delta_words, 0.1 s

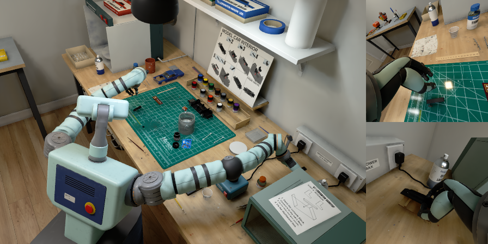R 555 1066 881, 40 89 21, 46 0 -89, 8, tips 15 24 90, 15 53 92, 5 37 56. L -249 1021 1407, 24 95 21, 92 -15 -36, 14, tips 13 -26 105, 21 -53 105, 5 -52 105. Base. Camera 1889, 2 66 75, 100 -3 0

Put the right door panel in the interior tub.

R up 4 away 1 tipaway 0 close 4t500502499i500497499m500500500 L right 0 tipaway 0t500500500i500500500m500500500 B500500500
